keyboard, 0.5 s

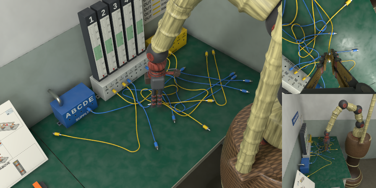R -5 1073 926, -5 100 -1, 12 0 -99, 12. Base. Camera 1186, -5 74 67, 100 6 0

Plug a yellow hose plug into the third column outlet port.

> a33 f1 w93 e27 x12
